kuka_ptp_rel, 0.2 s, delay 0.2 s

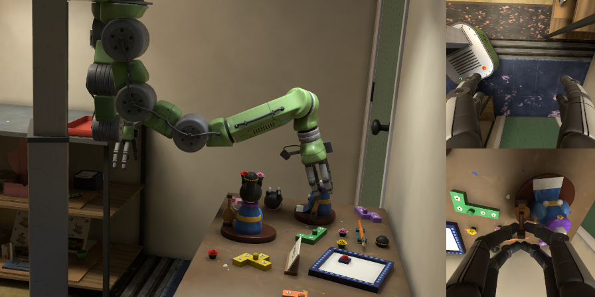R joints 18 11 40 64 141 118 61, 626 -359 905, 32 -10 -94, 47 88 6, 5, tips 18 -9 147, 18 12 147, -18 6 146, -18 -6 146. L joints 72 -28 31 105 52 -136 -135, 174 461 774, 0 0 -100, 42 91 0, 126, tips 18 74 147, 18 -74 147, -18 -74 147, -18 74 147. Torso joints 701. Base. Camera -90 -1779 1385, 27 93 -23, 96 -27 6

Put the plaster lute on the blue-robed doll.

R: PTP_REL {A1 -1.45, A2 -1.75, A3 -0.23, A4 1.96, A5 -1.28, A6 -2.21, A7 1.88}
R: GRIP(0.0)
L: PTP_REL {A1 -0.08, A2 -0.02, A3 0.01, A4 0.01, A5 -0.03, A6 0.01, A7 0.07}
